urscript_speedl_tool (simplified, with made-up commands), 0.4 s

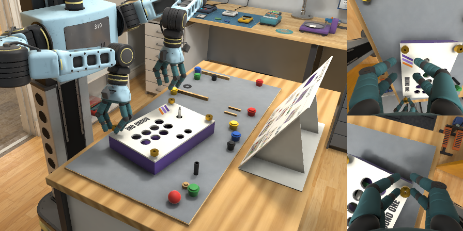R -165 580 883, -9 94 -33, -97 0 25, 18, tips 19 -17 131, 19 17 131, -19 18 131, -19 -17 131. L 0 523 1086, -6 100 -6, 74 0 -67, 34, tips 18 25 131, 19 -25 131, -19 -25 131, -19 25 131. Base. Camera 679, 2 52 86, 100 -3 0

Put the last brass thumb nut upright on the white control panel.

right: speedl(in_tool([-0.004, 0.001, 0.015, 0.00, 0.00, 0.00]), a=5)
right: rq_move(201)
right: set_thumb([0.000, -0.015, 0.000])
right: set_index([0.000, 0.012, 0.000])
right: set_middle([0.000, 0.014, 0.000])
right: set_ring([0.000, -0.011, -0.002])
left: speedl(in_tool([0.000, 0.000, 0.000, 0.00, 0.00, 0.00]), a=5)
left: rq_move(177)
left: set_thumb([0.000, 0.000, 0.000])
left: set_index([0.000, 0.000, 0.000])
left: set_middle([0.000, 0.000, 0.000])
left: set_ring([0.000, 0.000, 0.000])
set_base([0.000, 0.000, 0.000])
